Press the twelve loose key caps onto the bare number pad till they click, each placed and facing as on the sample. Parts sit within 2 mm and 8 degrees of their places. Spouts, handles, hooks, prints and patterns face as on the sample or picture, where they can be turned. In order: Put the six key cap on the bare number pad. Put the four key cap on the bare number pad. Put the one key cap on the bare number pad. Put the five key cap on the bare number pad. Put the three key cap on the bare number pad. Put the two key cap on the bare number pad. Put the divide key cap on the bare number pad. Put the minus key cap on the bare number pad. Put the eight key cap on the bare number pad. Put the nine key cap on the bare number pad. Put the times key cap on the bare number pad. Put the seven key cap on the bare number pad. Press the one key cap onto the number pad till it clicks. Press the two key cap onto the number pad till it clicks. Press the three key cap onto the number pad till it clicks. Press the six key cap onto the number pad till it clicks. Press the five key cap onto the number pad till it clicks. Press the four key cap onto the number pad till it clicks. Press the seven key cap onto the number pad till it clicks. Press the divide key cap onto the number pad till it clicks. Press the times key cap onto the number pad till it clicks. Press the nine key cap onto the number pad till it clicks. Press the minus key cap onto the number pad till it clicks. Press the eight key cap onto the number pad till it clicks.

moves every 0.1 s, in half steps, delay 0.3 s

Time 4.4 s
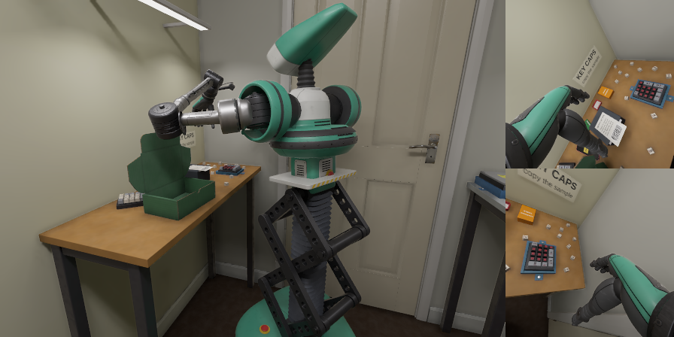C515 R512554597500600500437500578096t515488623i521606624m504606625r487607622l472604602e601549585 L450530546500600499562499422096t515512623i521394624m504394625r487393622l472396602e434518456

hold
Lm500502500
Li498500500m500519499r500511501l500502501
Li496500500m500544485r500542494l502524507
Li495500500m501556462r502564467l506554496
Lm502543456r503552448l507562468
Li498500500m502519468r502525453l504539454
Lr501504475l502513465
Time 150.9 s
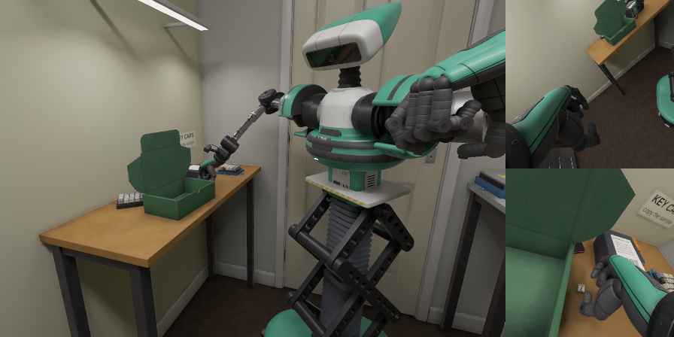C515 R451593516487598485424500565017t517525606i517569608m507544574r490540566l478539559e524503564 L555518316500600500591500459016t517475607i517431608m507457574r490460566l479461560e643503339

R495524491i500498500m499500500r500501500
R497518497
R499512498t501504499i501497499m500500498r500500498l501501498
Rt501504500i501495500m500500501r500499500l501500500
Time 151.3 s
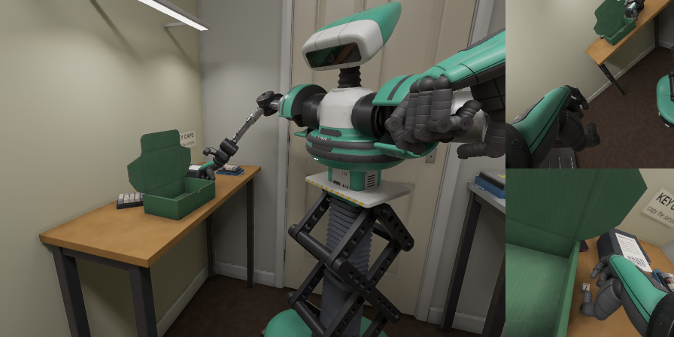C515 R450597513487598484423500564014t517526606i517567607m506544574r490540566l478539559e521507563 L555518315500600500591500459016t517475607i517431608m507457574r490460566l479461560e643503339

hold
Rt500502501i500496501r500500501
Rt500502500i500495500l500500501
Rt500502500i500495500
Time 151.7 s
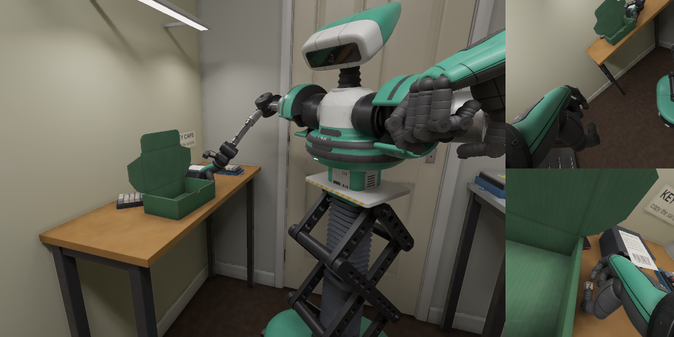C515 R450598513487598484423500564009t518530606i518563608m506543574r490540565l479539559e520507563 L555518316500600500591500459016t517475607i517431608m507457574r490460566l479461560e643503339

Rt500503500i501495500
Rt500503500i501495500
Rt500500499i500499499
Rt500502498i500497497m500500498r500500499l500500499
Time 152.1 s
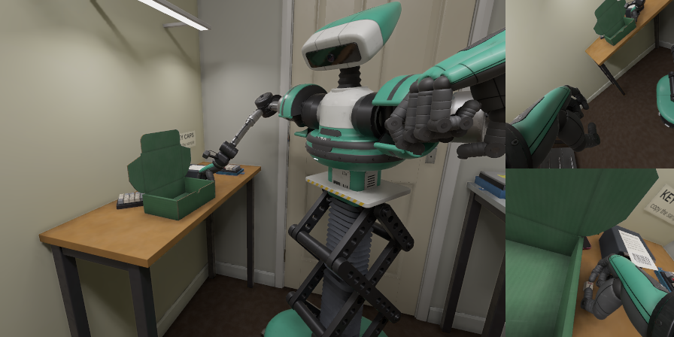C515 R450598513487598484423500564004t518532606i518559608m506543574r490540566l479539560e520507563 L555518316500600500591500459016t517475607i517431608m507457574r490460566l479461560e643503339

Rt500505497i501495496m500500497r500500497l500500497
Rm500500497l501500497
Rt500506498i501493497m500500497r500500497
Rm500500497r500500497l501501497
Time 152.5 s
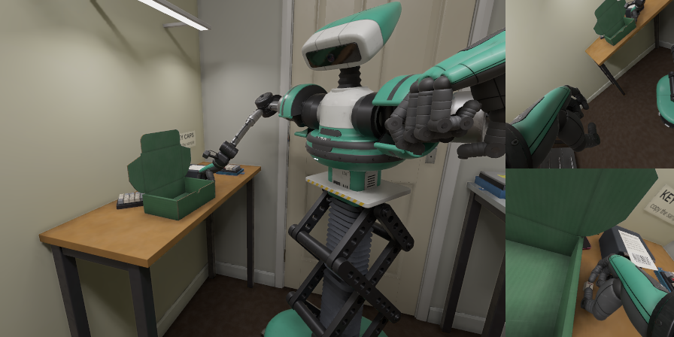C515 R450598513487598484423500564004t518532606i518559608m506543573r490540565l479539559e520507563 L555518316500600500591500459016t517475607i517431608m507457574r490460566l479461560e643503339

R500498500500498500500m500500497
R500486500500496500500t500506497m500500497r500500497
R504470502500490500500m500500497r500500497l500500498
R512454505500470500500
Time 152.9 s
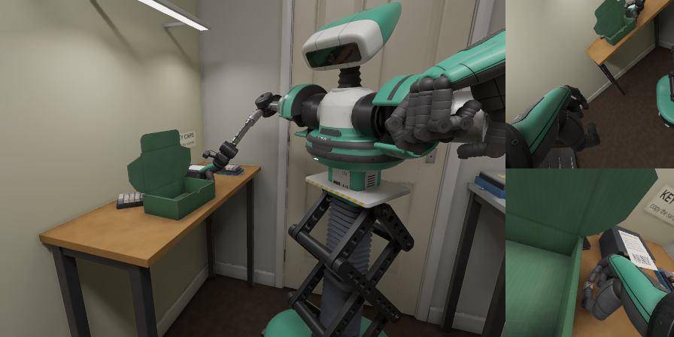C515 R450598513487598484423500564003t518533607i518559608m506544569r490540561l479540555e521507563 L555518315500600500591500459016t517475607i517431608m507457574r490460566l479461560e643503339

R525448508500446500500m500500497r500501497l500500498
R544454513500428500500
R561464517500420500500
R571476520500416500500m500501498r499501499l500501499
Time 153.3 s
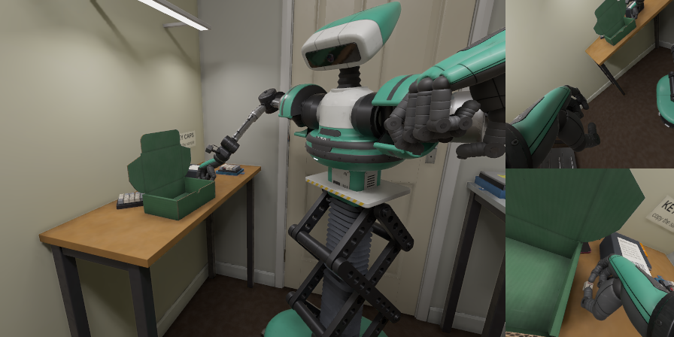C515 R452591514490598482412500548003t518533607i518559608m506544566r491540558l479540553e528499565 L555518315500600500591500459016t517475607i517431608m507457574r490460566l479461560e643503339

R573484520499414498500
R573492520499414498500
R572498521500414500500m500501499r500502499l500501499
R573500523500414500500
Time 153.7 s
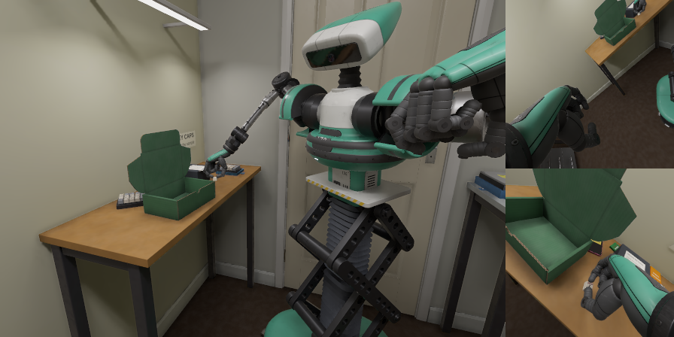C515 R466585517501598480400500493004t518533607i518559608m506544563r490541557l479541551e542480562 L555518316500600500591500459016t517475607i517431608m507457574r490460566l479461560e643503339

R576502526499414498500
R574502533500414497500
R564502540500414497500
R535502552500414497500e459514500
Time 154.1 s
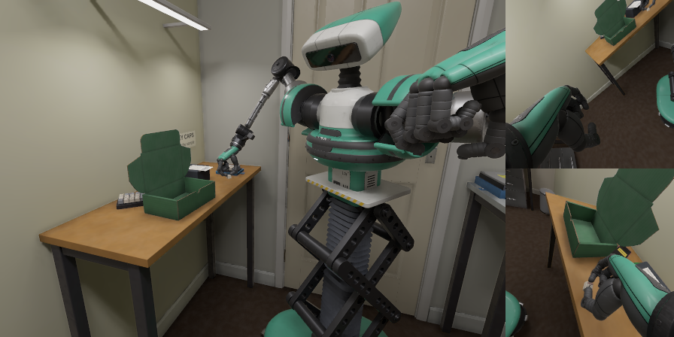C515 R481584522511598484421499439004t518533607i518559608m506545562r490543556l478542551e538468554 L555518315500600500591500459016t517475607i517431608m507457574r490460566l479461560e643503339

R501502561500414497500
R474502566500414497500
R461502566502414499500
R458502566502414499500
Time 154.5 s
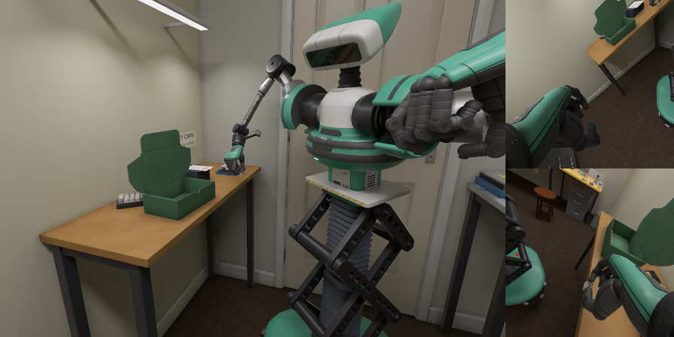C515 R489584532519598493468500405004t518533607i518559608m506545562r490543556l478542551e530470553 L555518315500600500591500459016t517475607i517431608m507457574r490460566l479461560e643503339

R462500567502414499500
R468500568502416499500
R470500571500416500500
R473502571501416502500
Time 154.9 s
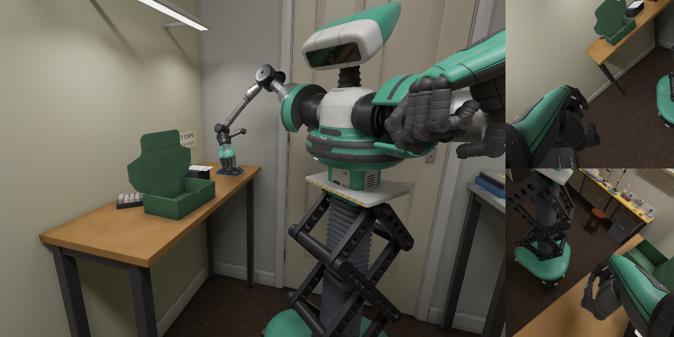C515 R481585546520598505527500404004t518533607i518559608m506545562r490543556l478542551e519481555 L555518316500600500591500459016t517475607i517431608m507457574r490460566l479461560e643503339

R476502574503416500500
R475500577503418500500
R474500581503426500500
R470502589501450502500
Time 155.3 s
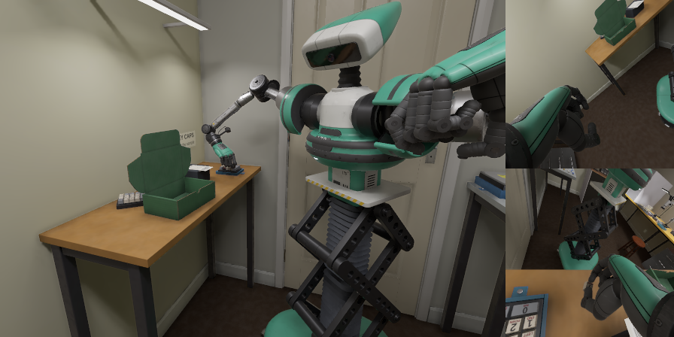C515 R475585560513598515576500435004t518533607i518559608m506545562r490543556l478542551e513491556 L555518316500600500591500459016t517475607i517431608m507457574r490460566l479461560e643503339

R467506592501476502500
R474510576e488570507
R484516552e487550500
R491514530
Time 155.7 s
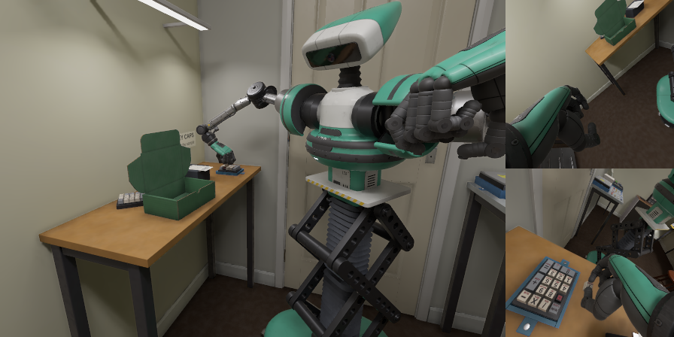C515 R469585578507598519594500466004t518533607i518559608m506545562r490543556l478542551e511500556 L555518315500600500591500459016t517475607i517431608m507457574r490460566l479461560e643503339

hold
hold
hold
hold
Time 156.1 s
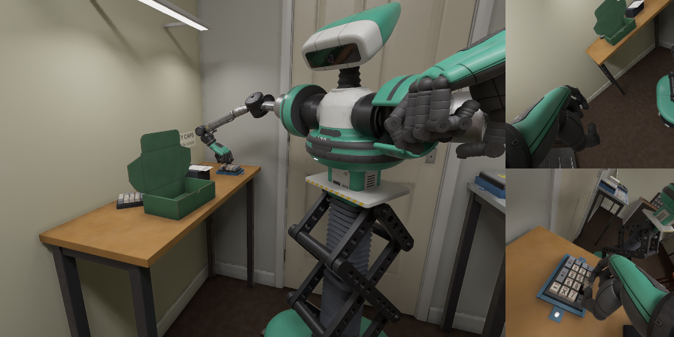C515 R467587586507598519594500466004t518533607i518559608m506545562r490543556l478542551e509508556 L555518316500600500591500459016t517475607i517431608m507457574r490460566l479461560e643503339

R498502504500502500500
R497504505500504500500
R497510503
R497514500
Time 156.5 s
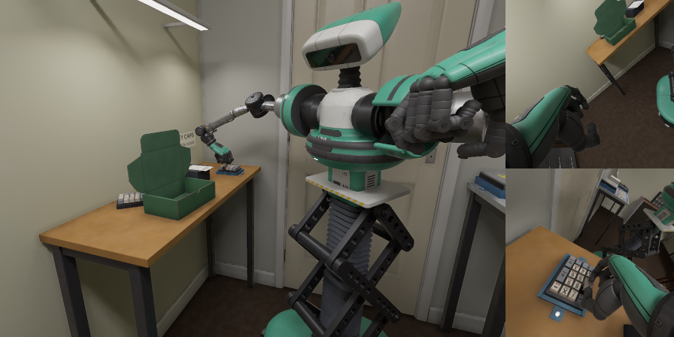C515 R466587586507598519594500466004t518533607i518559608m506545562r490543556l478542551e509508556 L555518316500600500591500459016t517475607i517431608m507457574r490460566l479461560e643503339

R500514500
R500512500
hold
R500504500t499504497i501494497
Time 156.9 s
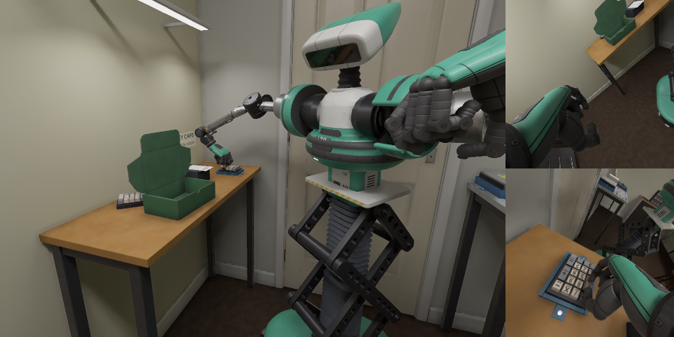C515 R466590586507598519594500465004t518533607i518559608m506545562r490543556l478542551e506508554 L555518316500600500591500459016t517475607i517431608m507457574r490460566l479461560e643503339

Rt500501499i501498499
Rt500499500i500501500
R500500500t500498500
Rt500497501i499502500
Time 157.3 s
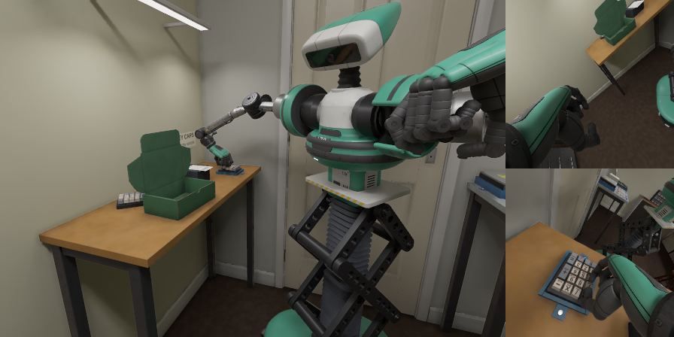C515 R466591586507598519594500465004t518533607i518559609m506545562r490543556l478542551e506508554 L555518316500600500591500459016t517475607i517431608m507457574r490460566l479461560e643503339

Rt500497500i499505500m500499504r500499502l500499501
Rt500499500m500499506r500498506l500498505
Ri500503499r500498504l500499504
Rm500500506r500497504l501499506
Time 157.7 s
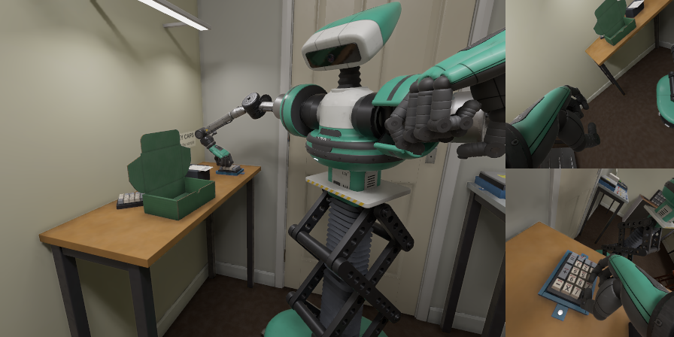C515 R466591586507598519594500465008t518530607i518561609m506545563r490543556l478541551e506508554 L555518316500600500591500459016t517475607i517431608m507457574r490460566l479461560e643503339

Rm500500505r500498504
Rm500499505l501499504
Rl500500502
Rm500500502r500500502
